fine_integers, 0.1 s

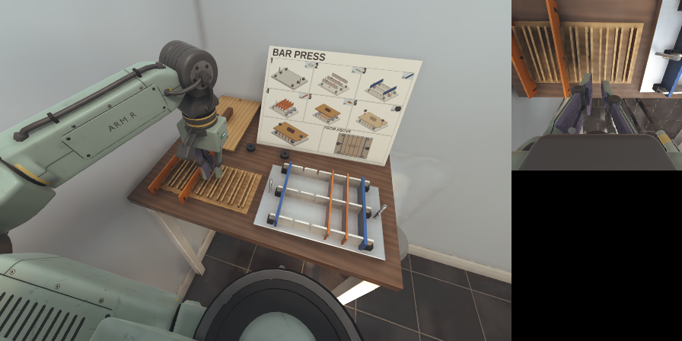R 536 200 948, -1 -1 -100, -8 -100 1, 15. Base. Head 14 50. Camera 231 18 1344, 63 15 -76, 24 -97 0
53557,20032,94850,31323,-1209,-82,1501,0,0,0,2386,8655

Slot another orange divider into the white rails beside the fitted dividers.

53822,25651,94251,31401,-1201,-76,1500,-8,-17,0,2388,8653
